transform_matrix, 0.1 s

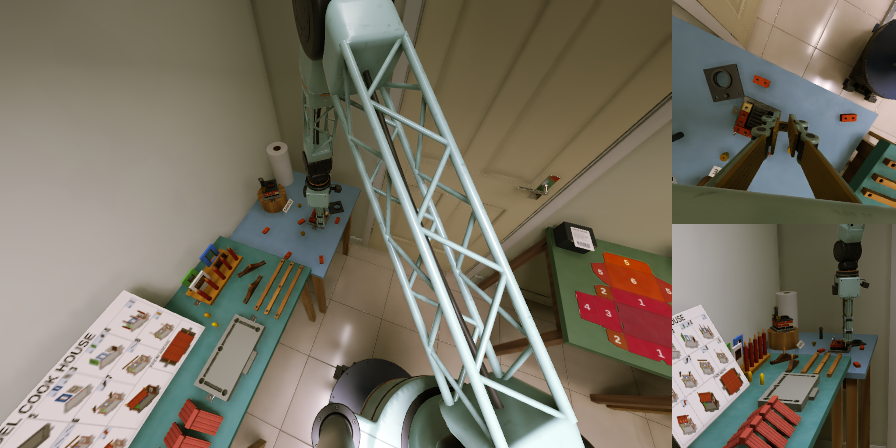R 603 514 81, -1 0 -100, -96 -28 1, 16. Camera 48 235 944, 53 20 -82, 35 -94 0
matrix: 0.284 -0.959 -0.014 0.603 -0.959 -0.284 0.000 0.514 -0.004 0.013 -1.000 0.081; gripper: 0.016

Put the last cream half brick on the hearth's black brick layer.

matrix: 0.052 -0.999 -0.003 0.625 -0.999 -0.052 -0.003 0.516 0.003 0.003 -1.000 0.080; gripper: 0.009
